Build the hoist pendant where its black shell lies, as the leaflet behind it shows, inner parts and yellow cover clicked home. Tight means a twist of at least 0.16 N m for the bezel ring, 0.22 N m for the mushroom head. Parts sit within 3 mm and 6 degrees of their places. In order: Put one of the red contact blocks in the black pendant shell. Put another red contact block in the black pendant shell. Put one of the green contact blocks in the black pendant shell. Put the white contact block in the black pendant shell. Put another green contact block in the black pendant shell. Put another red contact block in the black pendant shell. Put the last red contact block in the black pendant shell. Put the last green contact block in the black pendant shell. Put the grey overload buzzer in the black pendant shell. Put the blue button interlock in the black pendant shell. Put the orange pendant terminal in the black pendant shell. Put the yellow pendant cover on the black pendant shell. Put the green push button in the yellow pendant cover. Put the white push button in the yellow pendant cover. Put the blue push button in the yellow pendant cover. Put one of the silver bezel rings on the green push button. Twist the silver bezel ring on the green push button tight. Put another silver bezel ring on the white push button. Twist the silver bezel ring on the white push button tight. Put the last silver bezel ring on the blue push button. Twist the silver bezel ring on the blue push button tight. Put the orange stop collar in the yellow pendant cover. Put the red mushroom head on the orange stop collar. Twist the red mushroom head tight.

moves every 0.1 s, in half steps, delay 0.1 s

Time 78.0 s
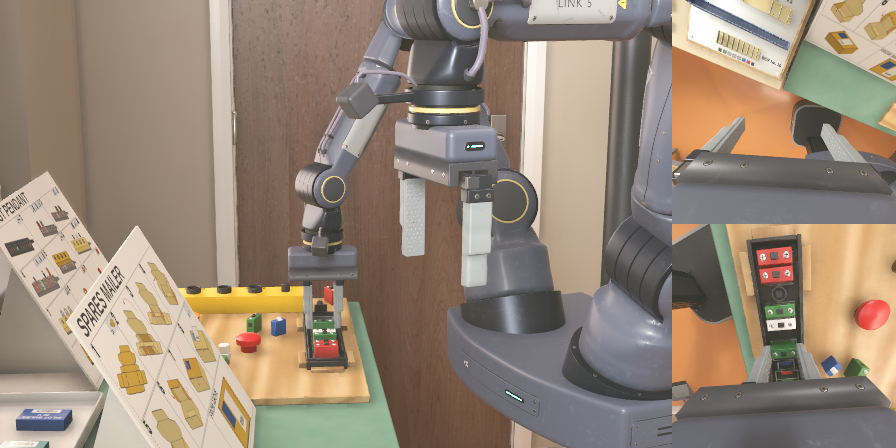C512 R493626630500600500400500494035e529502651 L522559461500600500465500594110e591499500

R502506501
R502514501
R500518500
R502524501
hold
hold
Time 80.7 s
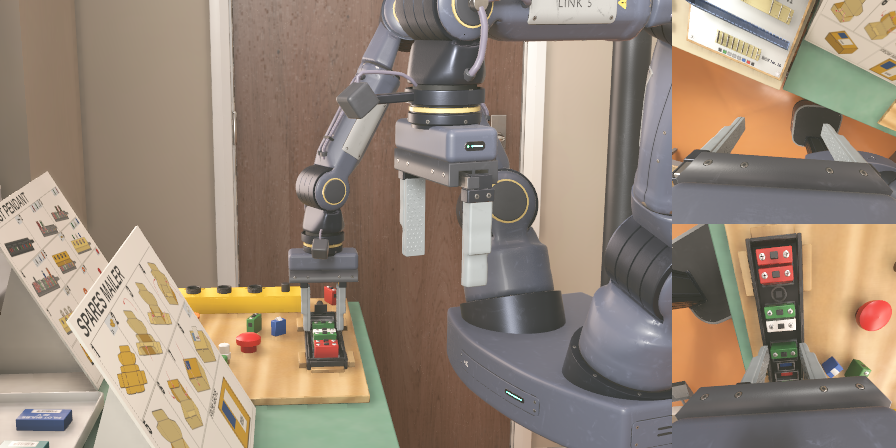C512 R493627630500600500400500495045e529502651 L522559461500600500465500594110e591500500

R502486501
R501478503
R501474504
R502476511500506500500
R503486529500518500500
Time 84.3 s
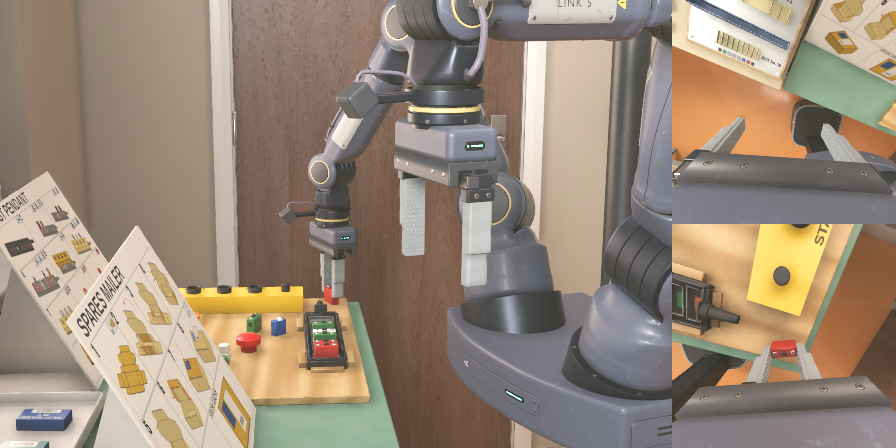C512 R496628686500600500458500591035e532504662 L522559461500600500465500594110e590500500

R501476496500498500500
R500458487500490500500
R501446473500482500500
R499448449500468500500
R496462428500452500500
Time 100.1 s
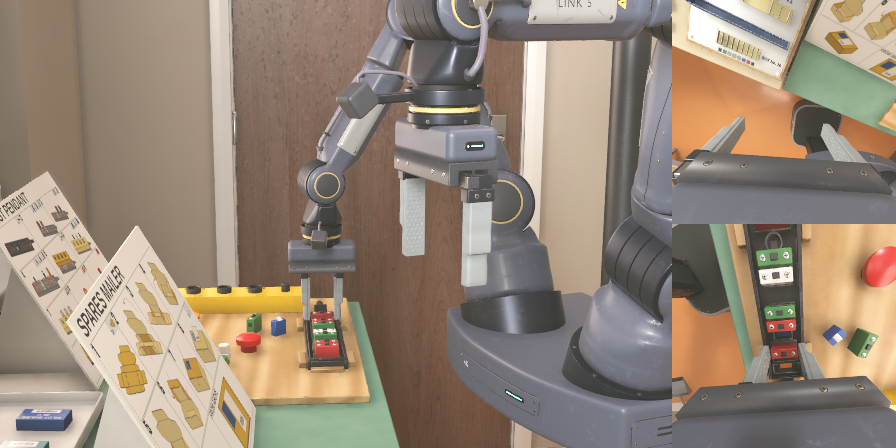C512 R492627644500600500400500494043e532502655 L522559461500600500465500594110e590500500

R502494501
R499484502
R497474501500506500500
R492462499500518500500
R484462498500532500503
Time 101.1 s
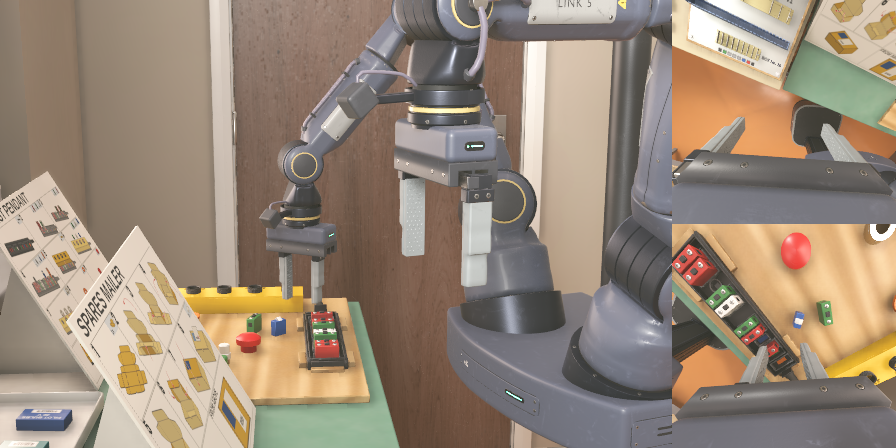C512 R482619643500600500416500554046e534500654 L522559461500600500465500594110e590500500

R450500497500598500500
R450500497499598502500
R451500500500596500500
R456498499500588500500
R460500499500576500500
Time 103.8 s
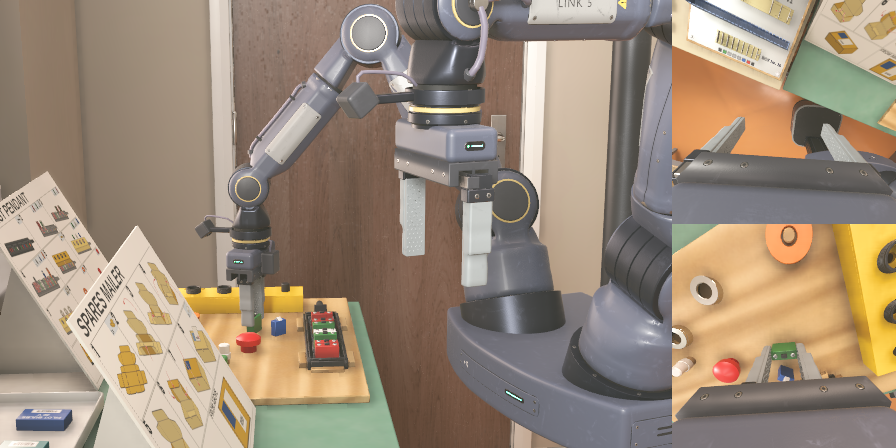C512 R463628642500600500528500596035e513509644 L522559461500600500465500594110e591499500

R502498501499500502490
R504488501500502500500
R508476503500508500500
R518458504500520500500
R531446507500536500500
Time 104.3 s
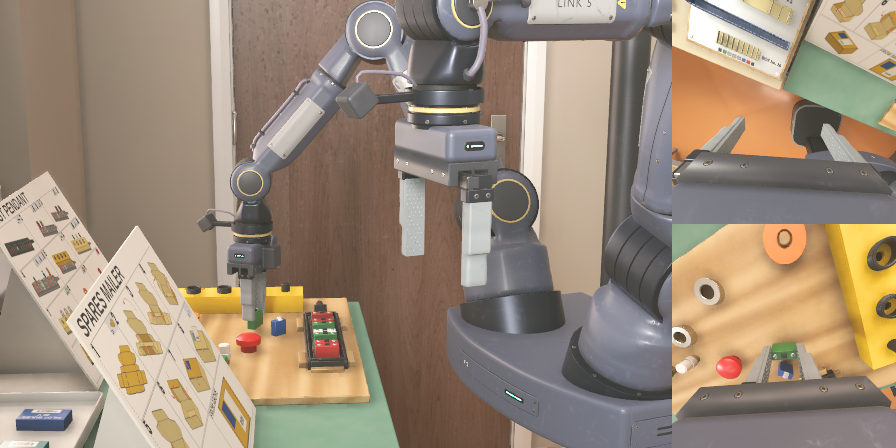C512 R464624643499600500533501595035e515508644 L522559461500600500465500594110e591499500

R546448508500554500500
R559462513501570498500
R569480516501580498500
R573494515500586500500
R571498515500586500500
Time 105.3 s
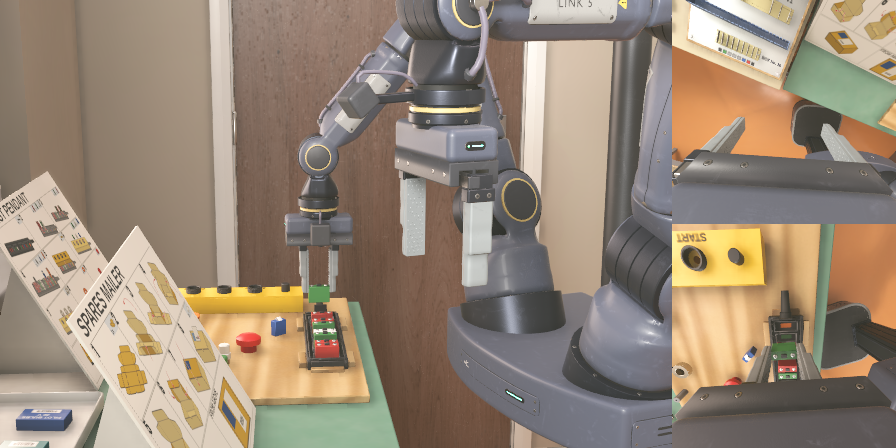C512 R491617648500600500600500508035e541497649 L522559461500600500465500594110e590500500

R504528501500502500500
R502520501
hold
R502502501500500500500
hold
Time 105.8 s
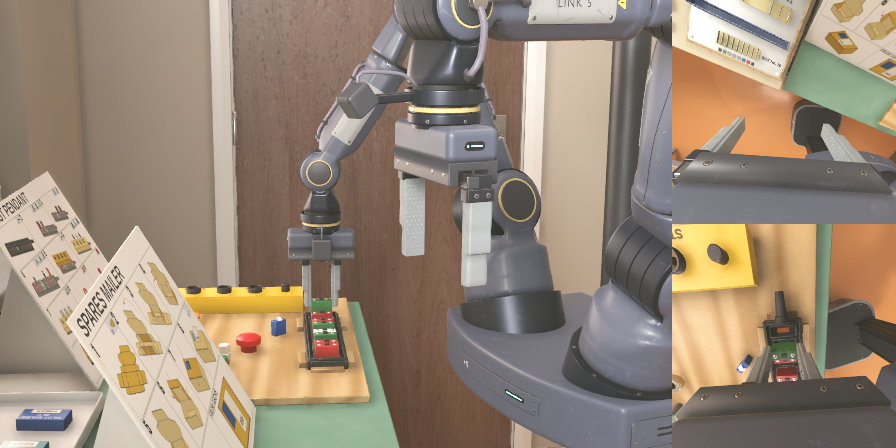C512 R492622649500600500600500506035e535498647 L522559461500600500465500594110e591499500

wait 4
R502504501
R503510499
R503512499
R500510500
R500508500
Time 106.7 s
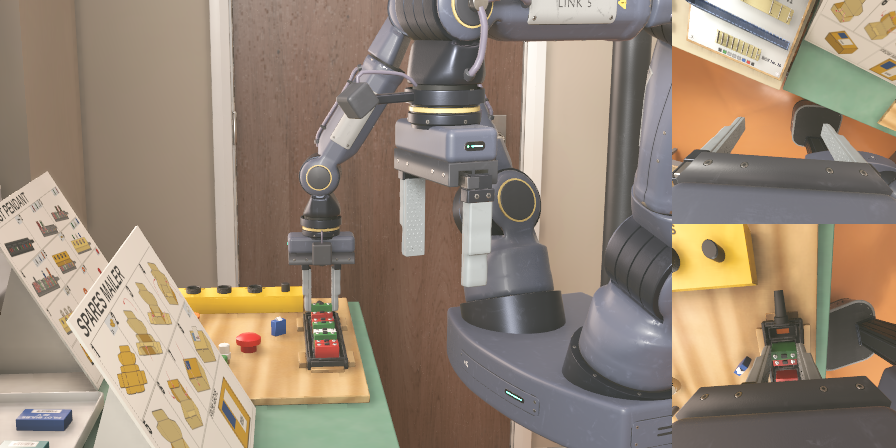C512 R492624648500600500600500506035e533499646 L522559461500600500465500594110e591499500

R502506501
R502504501
hold
hold
hold
R502506501
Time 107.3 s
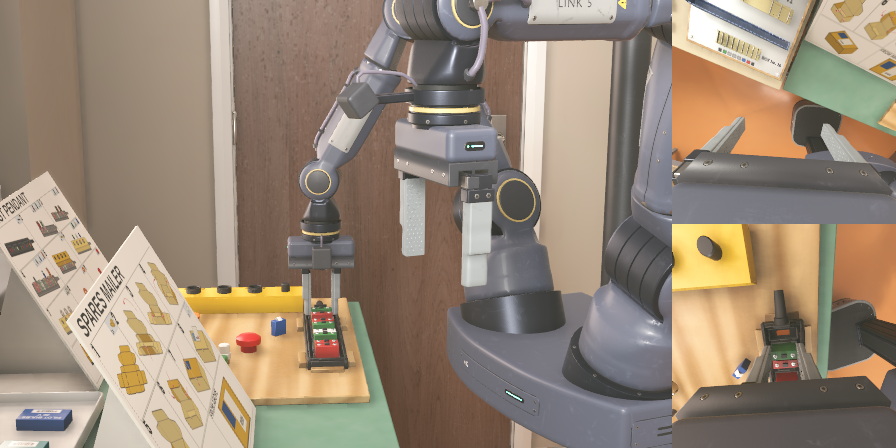C512 R492626648500600500600500506035e531499645 L522559461500600500465500594110e591499500

R502514501
R502518501
R502520501
R502522501
hold
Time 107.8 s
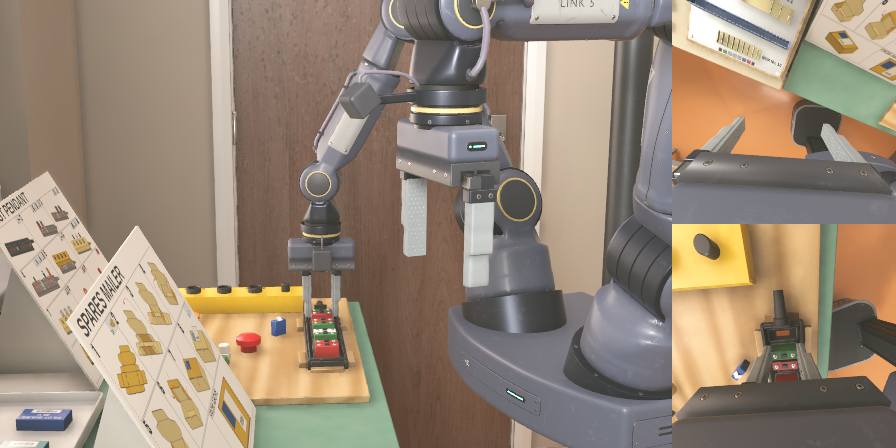C512 R492627648500600500600500506035e529500645 L523559461500600500465500594110e590499500

R502514501
R502504501
R502498501
R502492501
hold
hold
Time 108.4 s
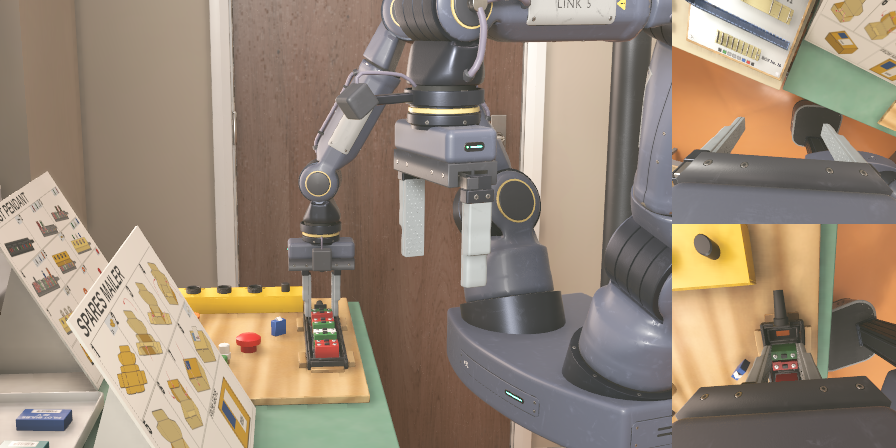C512 R492626648500600500600500506035e530500645 L522559461500600500465500593110e590500500

R500500500
R500504500
R500504500
hold
hold
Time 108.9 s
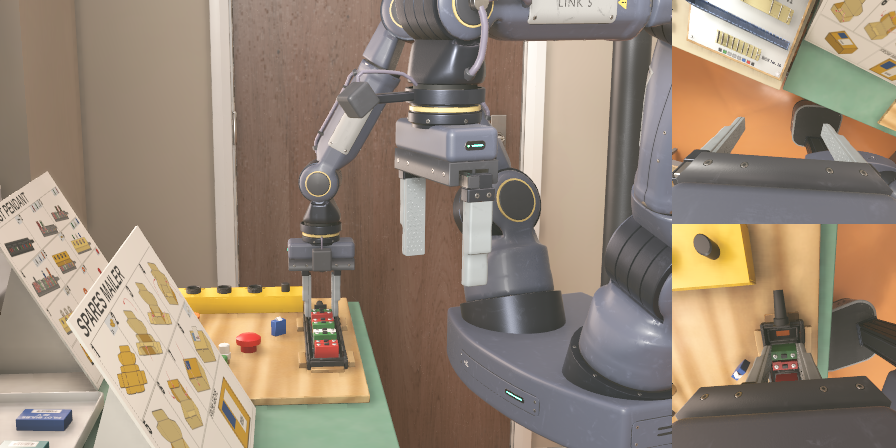C512 R492627648500600500600500506035e530500645 L522559461500600500465500594110e591499500

R502500501
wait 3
R502500501500500500510
R502500501500500500508
hold
hold
R502494501
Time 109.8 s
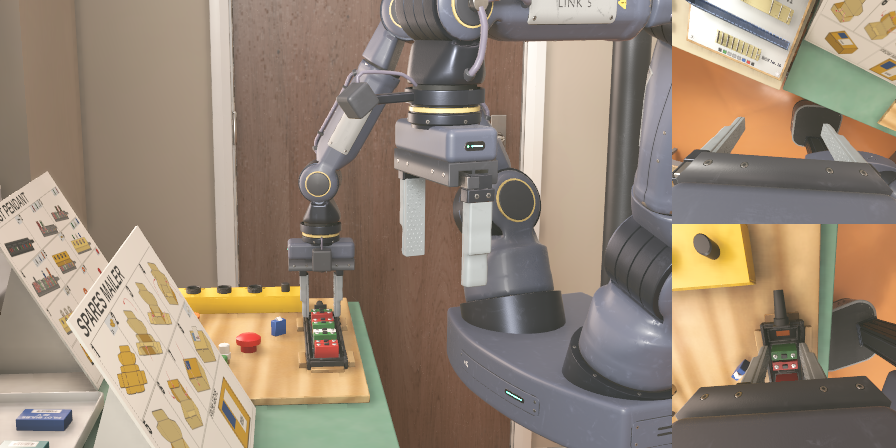C512 R492627648500600500600500506043e530500645 L522559461500600500465500594110e590500500

R502484501
R498472499
R491464495
R477466486500500500495
R455478471
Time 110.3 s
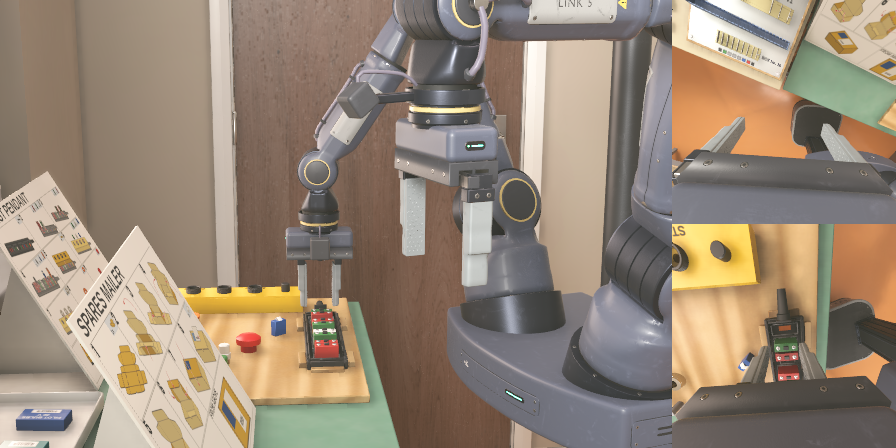C512 R490621647500600500600500506043e535498646 L522559461500600500465500594110e591499500

R432492457500500500484
R409498445
R397500436
R392500432
R389498429
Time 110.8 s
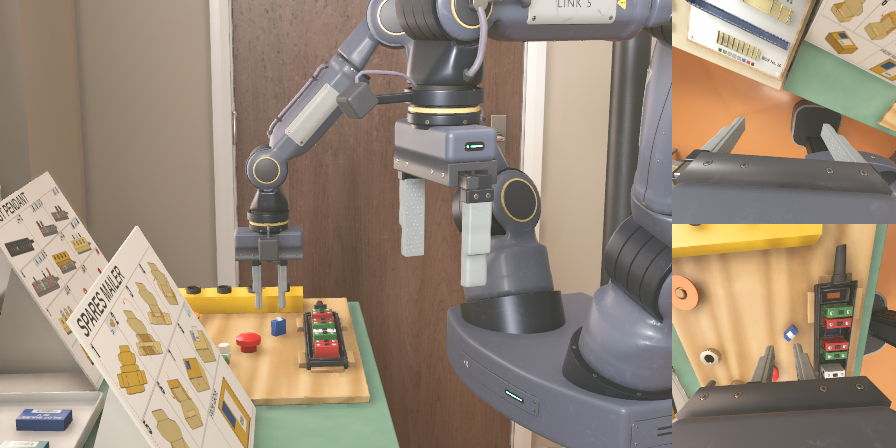C512 R468619633500600500600500506027e523502637 L522559461500600500465500594110e590499500

R389498431
R391498432
R399500437
R409500445
R432502459
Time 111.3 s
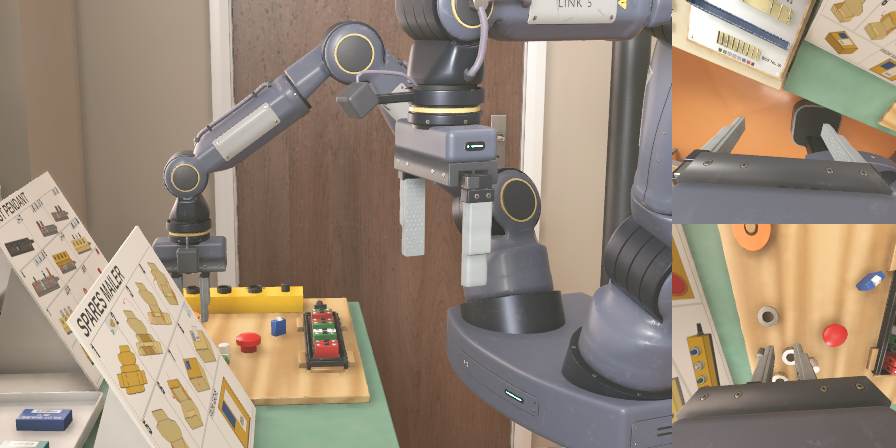C512 R439619615501600500600499506027e505515622 L522559461500600500465500594110e591499500

R453506471
R477512488
R492514499
hold
hold
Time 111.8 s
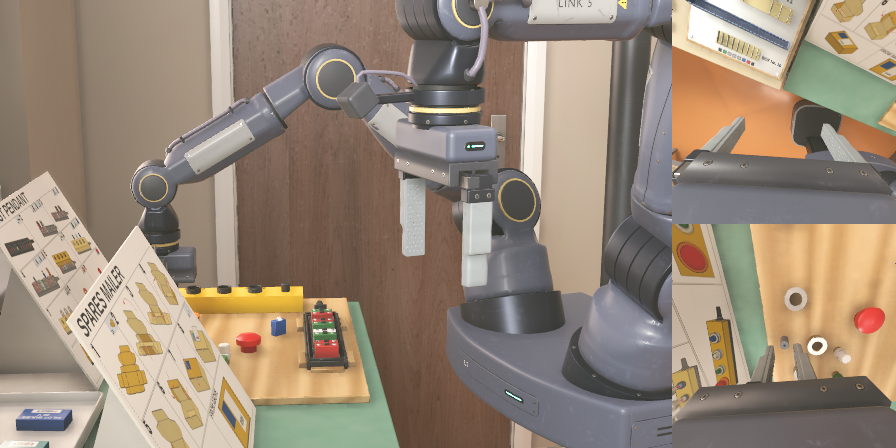C512 R430622610500600500600500506027e498523618 L522559461500600500465500594110e591499500

R502498501
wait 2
R502506501
R504514501
R504520499
R503522499
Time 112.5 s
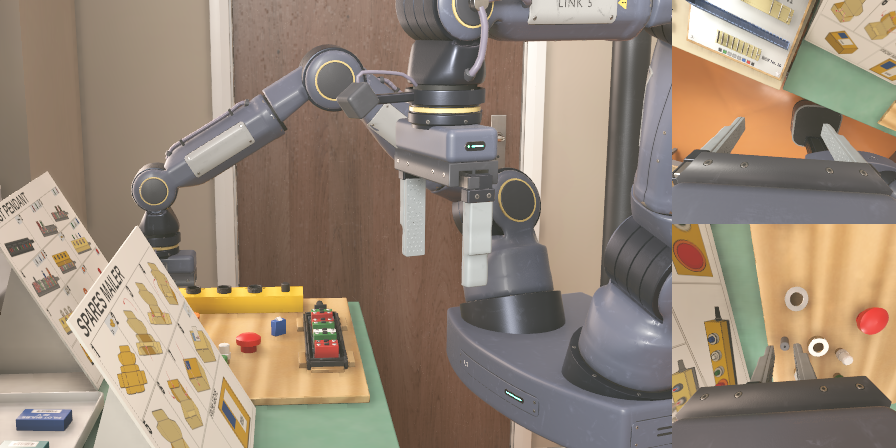C512 R430623610500600500600500506027e497524617 L522559461500600500465500594110e591499500

R502520501
R502514501
R502506501
R502502501500500500473
hold
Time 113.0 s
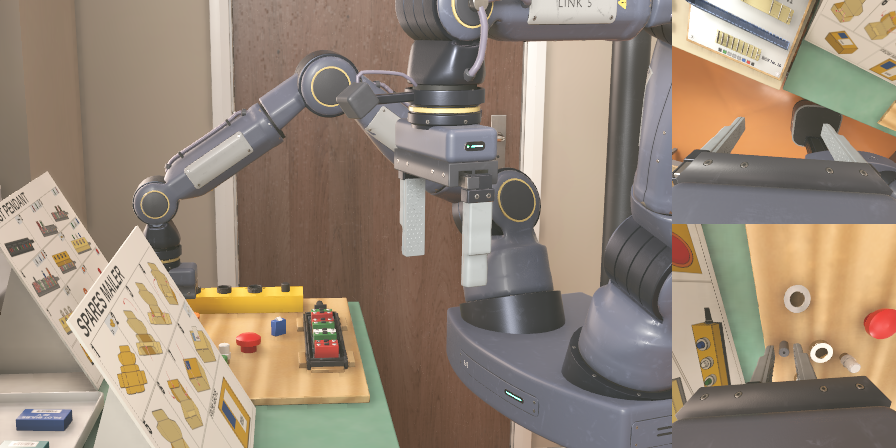C512 R430628609500600500600500506027e496526617 L522559461500600500465500594110e591499500

hold
hold
hold
hold
hold
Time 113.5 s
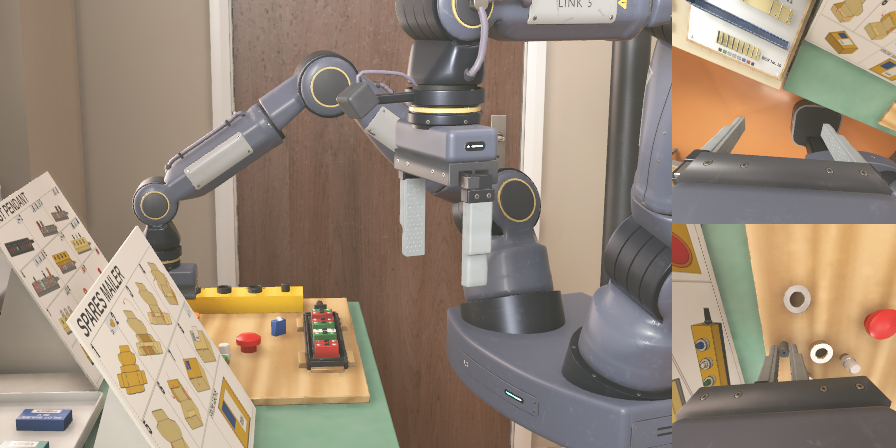C512 R430628610500600500600500506014e496526617 L522559461500600500465500594110e591499500

R502488501
R504472501
R521452501
R542440502
R571448502
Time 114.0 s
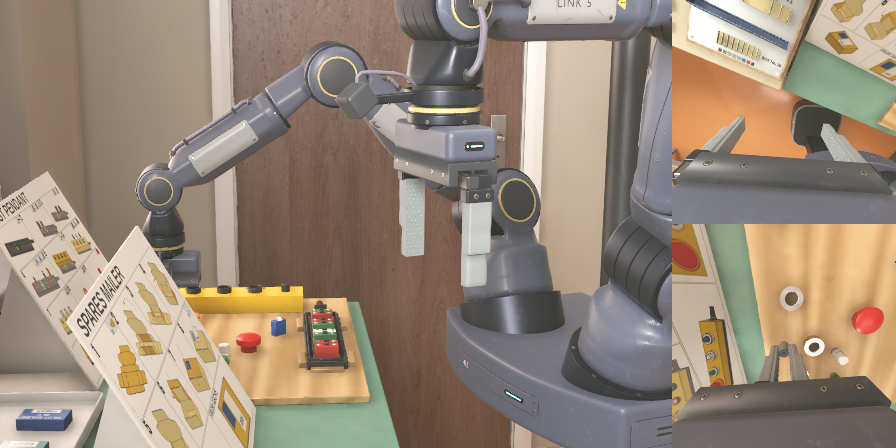C512 R433621609500600500600500506013e498522618 L522559461500600500465500594110e591499500

R597466502
R616484503
R630496504
R635500503
R635500503
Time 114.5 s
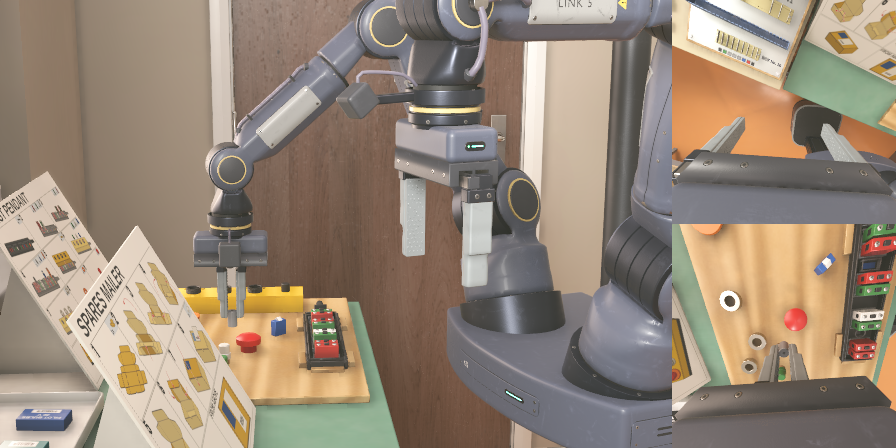C512 R461615610499600500600501506013e517505622 L522559461500600500465500594110e591499500

R630502504
R616508503
R592522503
R565532502
R537532503
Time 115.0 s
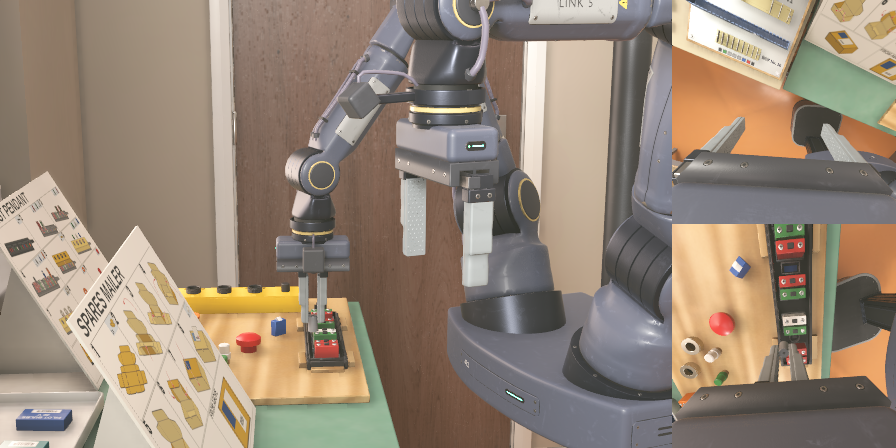C512 R491619611500600500600500506013e533497629 L522559461500600500465500593110e591499500

R516524502
R506512502
hold
hold
hold
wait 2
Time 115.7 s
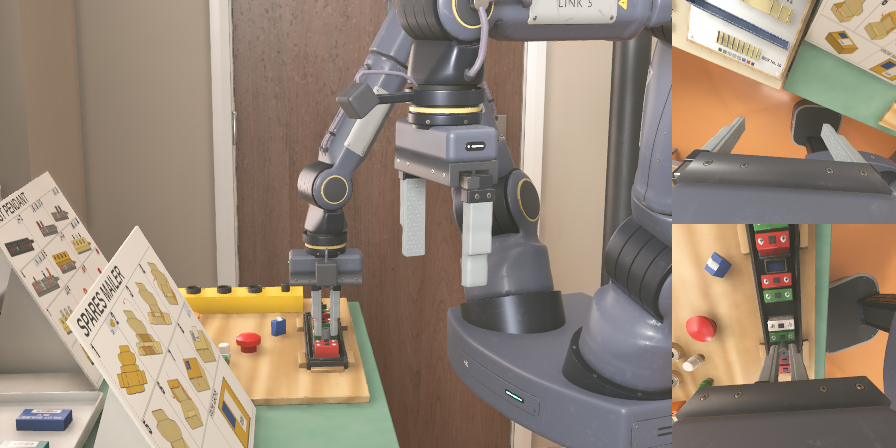C512 R494623611500600500600500506013e532497627 L522559461500600500465500594110e591499500

hold
R499508502
R499516502
R500514500
R502508501
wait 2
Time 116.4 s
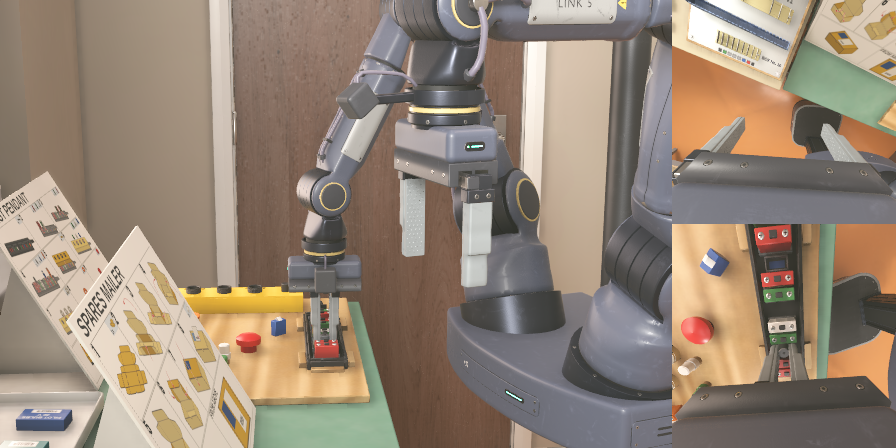C512 R494625611500600500600500506013e529498625 L522559461500600500465500594110e591499500

R504504501
R503504503
R503506503
R501508503
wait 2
R501500503
R503494503
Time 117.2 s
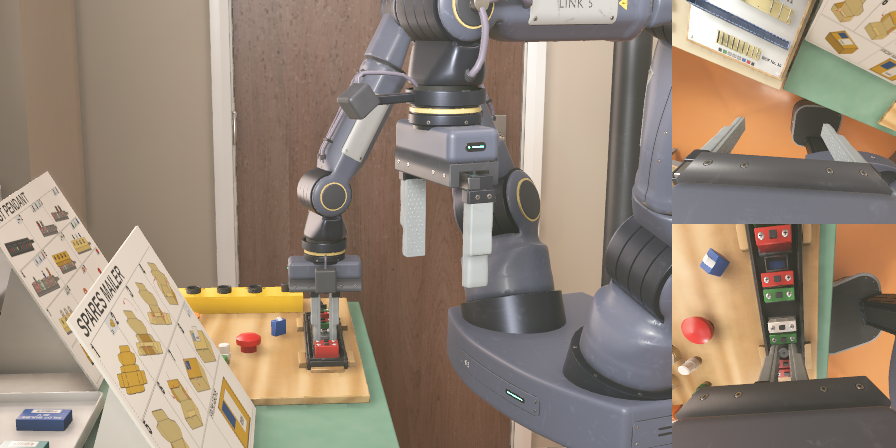C512 R494626611500600500600500506013e529498625 L522559461500600500465500594110e590499500

R503492503
R502490501
hold
hold
hold
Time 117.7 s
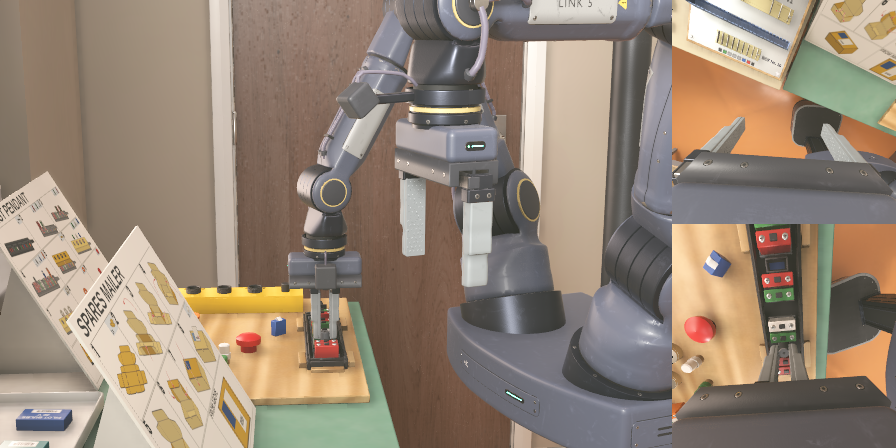C512 R494624611500600500600500506013e530498626 L522559461500600500465500594110e591500500

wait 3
R502504501
R504508501
R501508503
R499504502
R502502501
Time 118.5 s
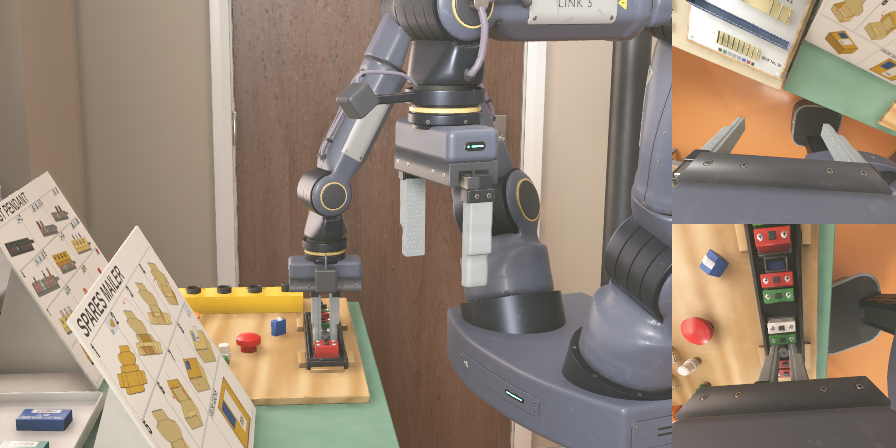C512 R494625611500600500600500506013e529498625 L522559461500600500465500594110e591499500

hold
R504504501
hold
R502506501
R502508501
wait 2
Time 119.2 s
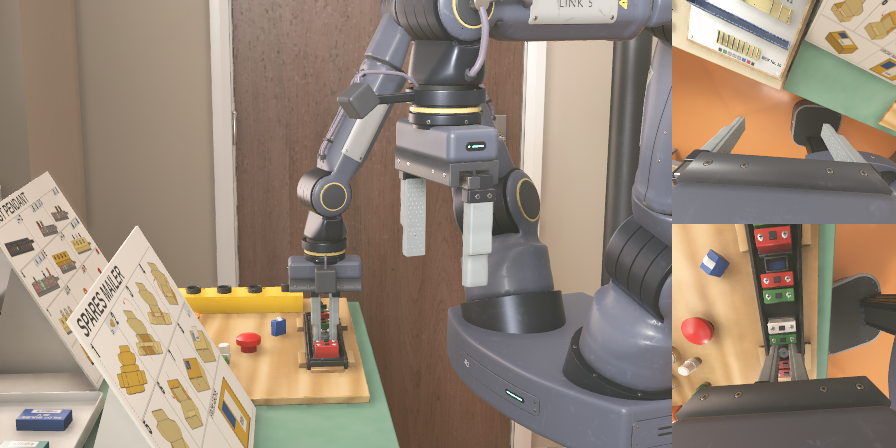C512 R494626611500600501600500506013e529498625 L522559461500600500465500594110e590499500

R502500501
R502494501e504498514
R502492501
R503490503
hold
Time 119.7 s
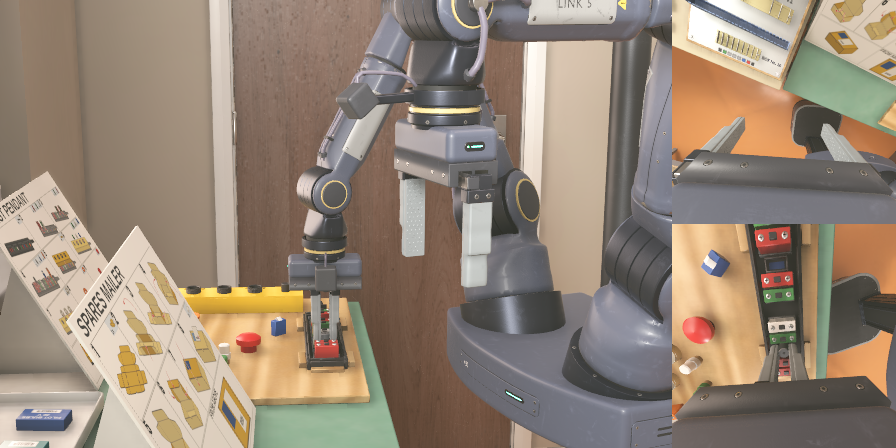C512 R494625611500600500600500506013e530498627 L522559461500600500465500593110e590500500

hold
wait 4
R502500501
R502502501
R502506501
R500510500
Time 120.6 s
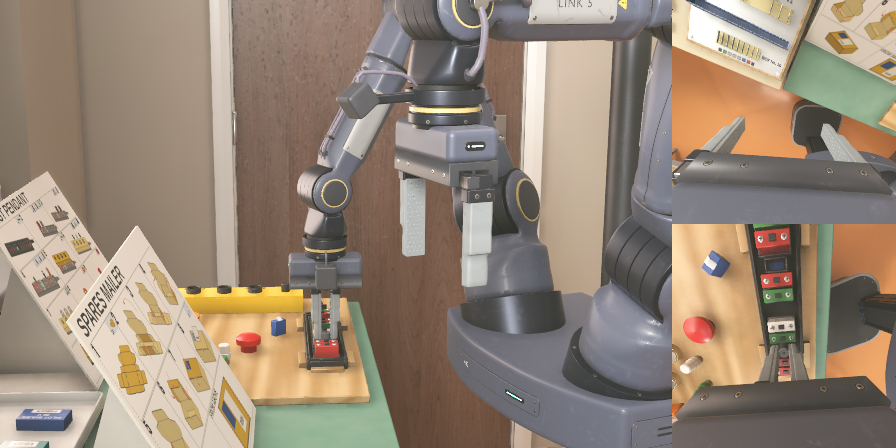C512 R494625611500600500600500506013e530498627 L522559461500600500465500594110e591500500

hold
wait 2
R502502501
hold
R504502501
R503502503
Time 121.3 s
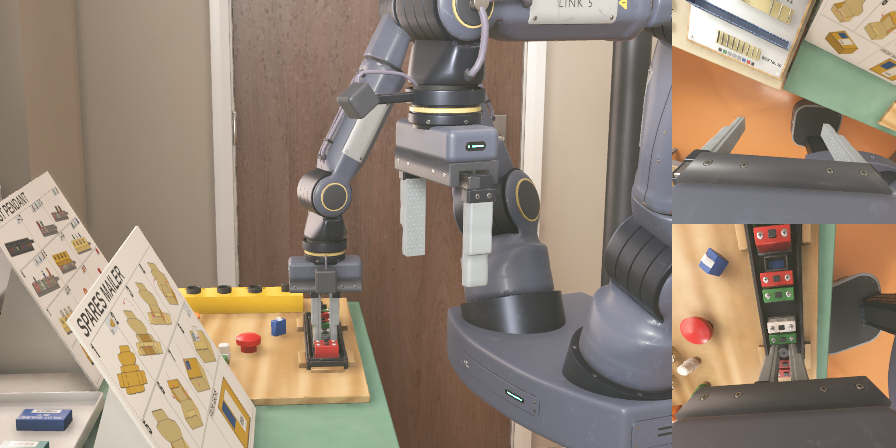C512 R494626611500600500600500506013e529499626 L522559461500600500465500594110e591499500

hold
R501502503
hold
R499502502
hold
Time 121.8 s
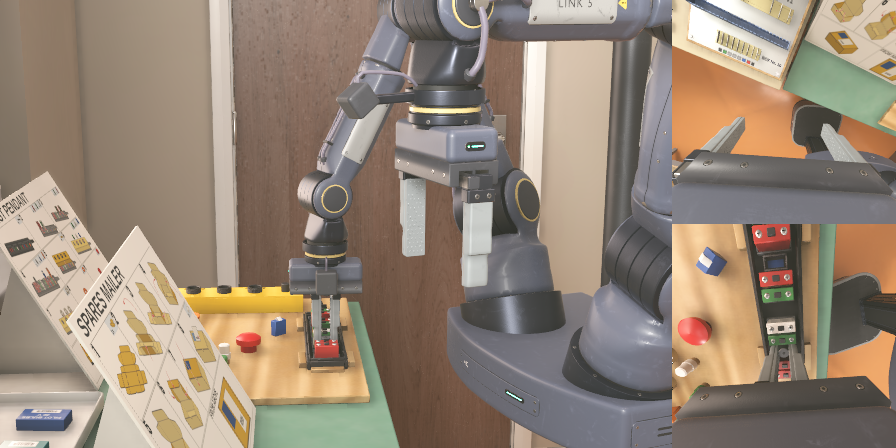C512 R494626611500600500600500506013e528499626 L522559461500600500465500594110e591500500

hold
hold
R501506503
R501514503
R501518503
R501526503
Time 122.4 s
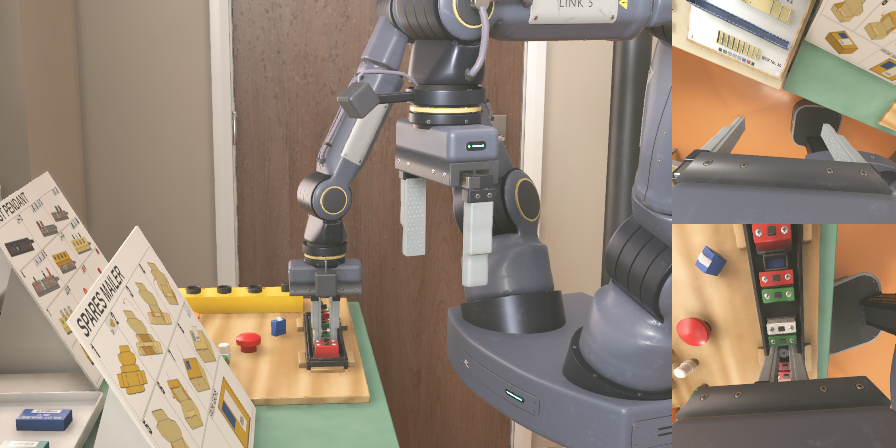C512 R494627611500600500600500506013e527499625 L522559461500600500465500594110e591499500

R501526503
R501524503
R501514503
R501506503
R501498503
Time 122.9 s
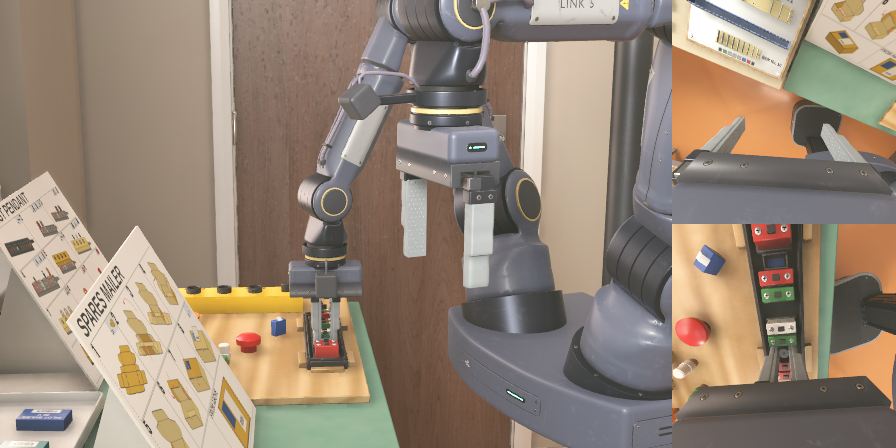C512 R494627610500600500600500506013e527499625 L523559461500600500465500594110e590500500

R501492503
hold
hold
R501502503
R501506503
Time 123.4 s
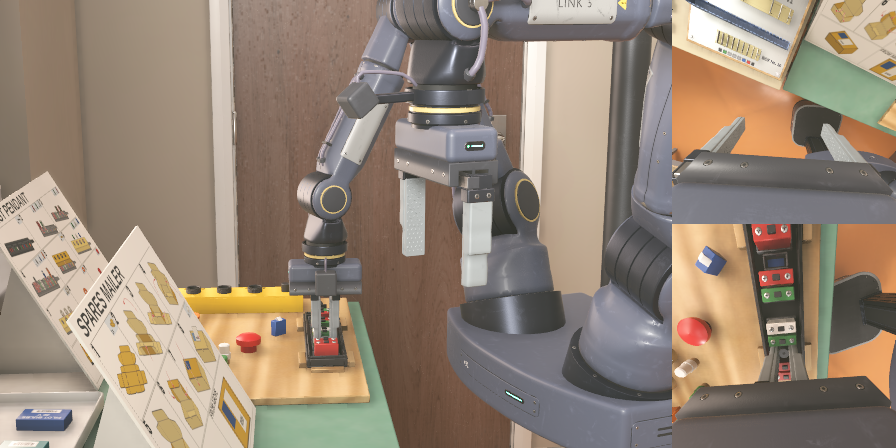C512 R494627611500600499600500506013e528499626 L522559461500600500465500594110e591500500

R501506503
hold
hold
R501500503
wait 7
R501500503500500500510
R501500503500500500509
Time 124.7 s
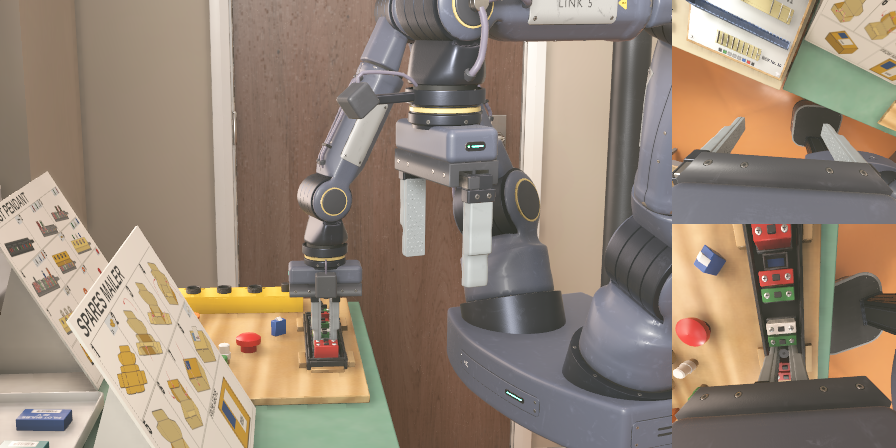C512 R494627611500600500600500506013e527499625 L522559461500600500465500594110e591500500

hold
hold
hold
R502492501
R502482501
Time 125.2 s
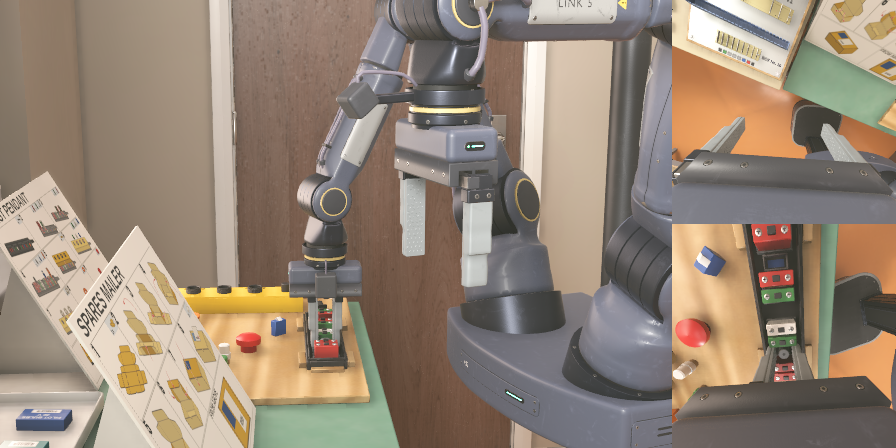C512 R494627611500600500600500506022e527499625 L522559461500600500465500594110e591500500

R502472501
R501464503500498500504
R491468514500490500500
R480482531500480500512
R464494553500464500500
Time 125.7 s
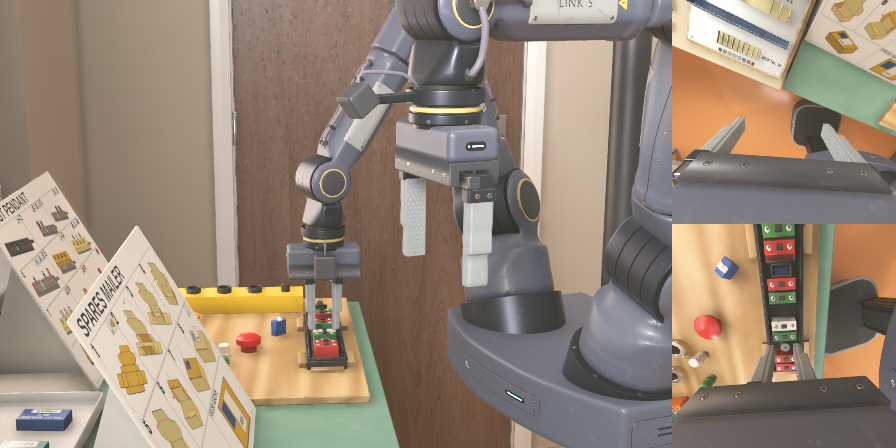C512 R493620612500600500599500511033e533497630 L522559461500600500465500594110e591499500

R449500573500448500500
R440500585500440500500
R439500589500436500500
R450500576499444502500
R462500559499458502500
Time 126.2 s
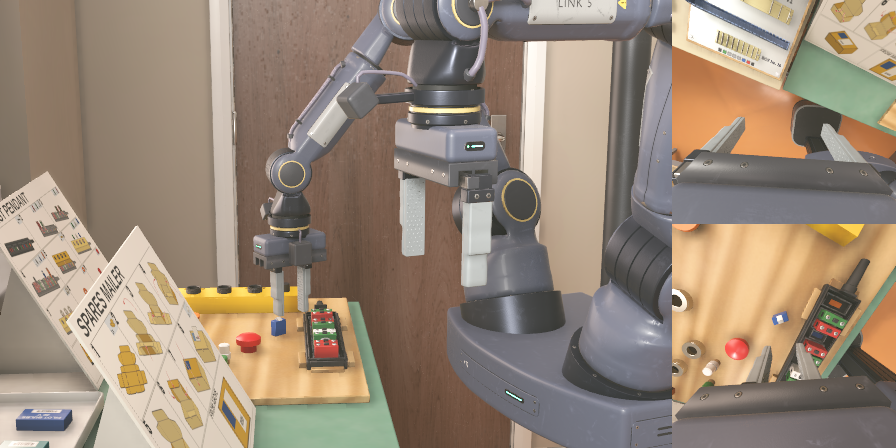C512 R478620633500600500583500556034e527500640 L522559461500600500465500594110e591500500

R477502536502472501500
R490508516
R498508506500496500500
hold
hold
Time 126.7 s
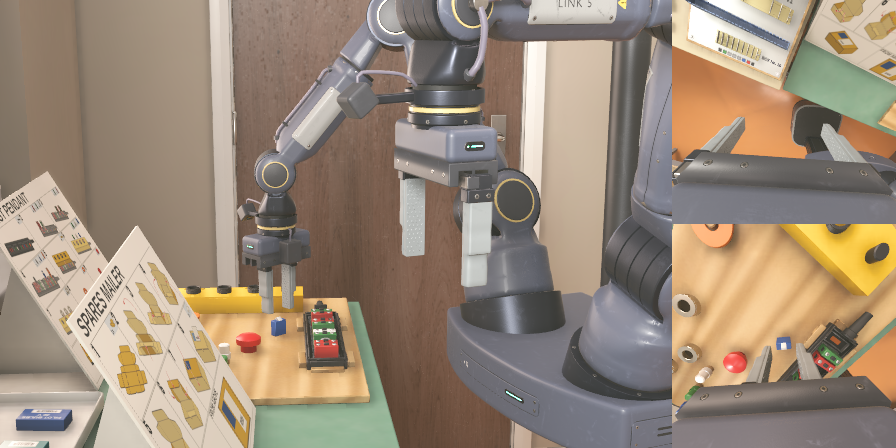C512 R474622639500600500572500570034e523502643 L522559461500600500465500594110e591500500

hold
hold
R503506499
R503514499
R503520499
R502522501
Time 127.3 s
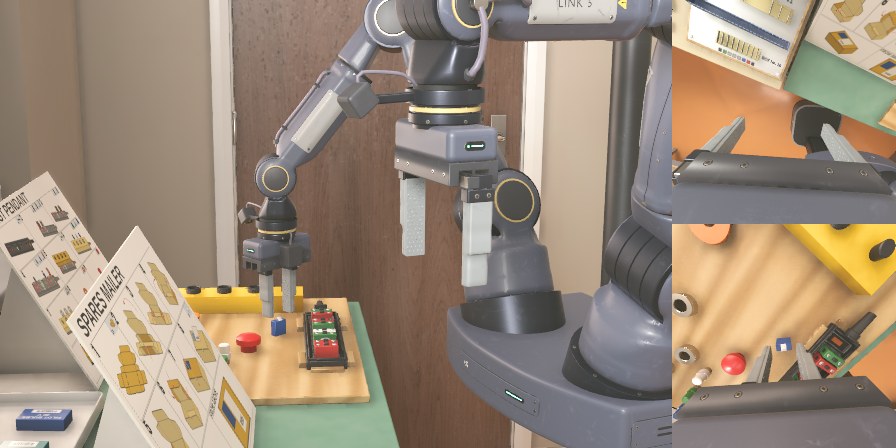C512 R474624639500600500572500570034e522503642 L522559461500600500465500594110e591500500

R502518501
R502514501
R502508501
R502504501500498500466
hold
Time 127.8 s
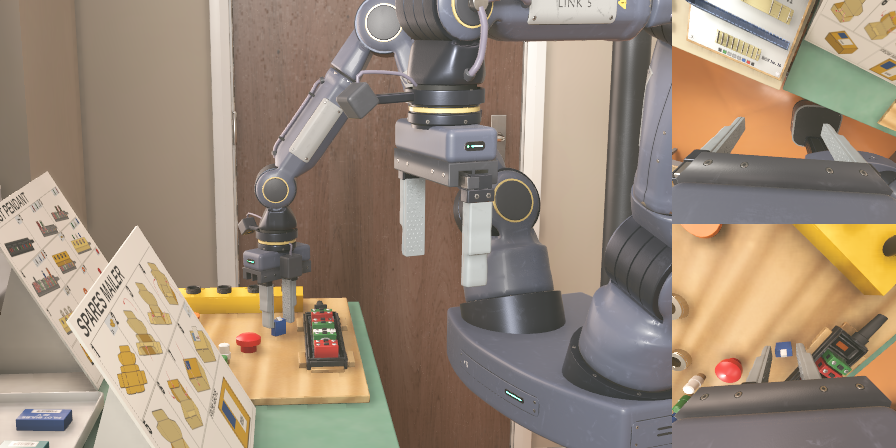C512 R474628639500600500572500570034e519505642 L522559461500600500465500594110e591499500

hold
hold
hold
hold
R502496501
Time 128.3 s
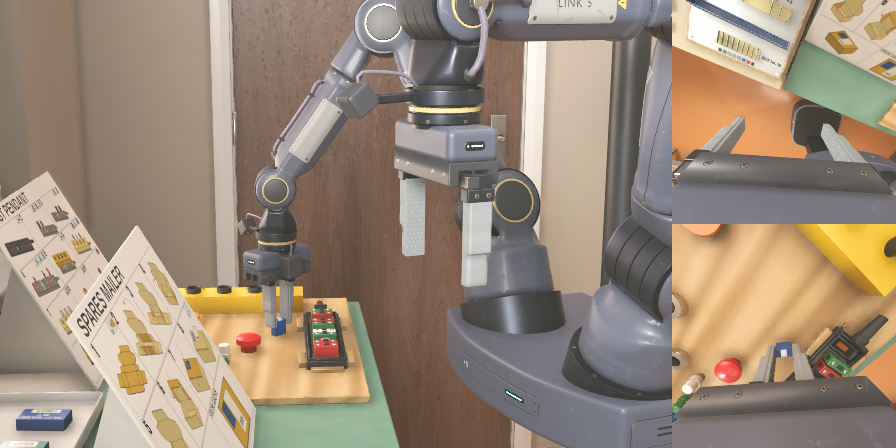C512 R474628639500600500571500570023e519505642 L522559461500600500465500594110e591499500

R502488501
R503478499499502502500
R511462500500512500500
R523452502500522500500
R538458501500540500500
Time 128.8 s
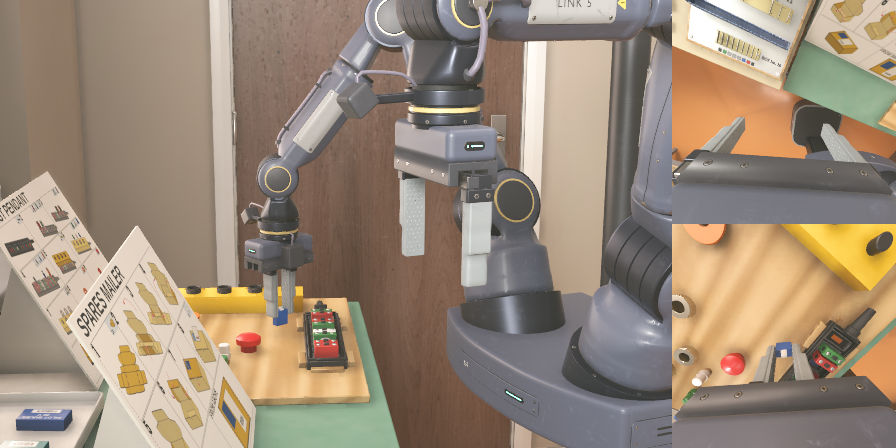C512 R475622639500600500575500566023e523503642 L522559461500600500465500594110e591499500

R551474499500556500500
R559490500500564500500
R559500500500566500500
R549512500501554498500
R536522500501540498500
